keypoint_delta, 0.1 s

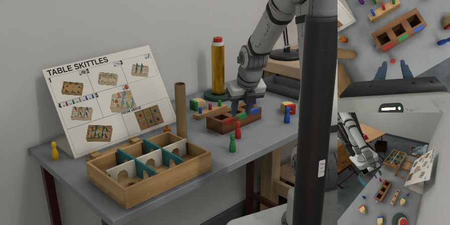R 204 542 1309, -10 91 39, 97 1 22, 37. Camera 641, -2 38 93, 100 5 0

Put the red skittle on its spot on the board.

R496511500502500501502499500
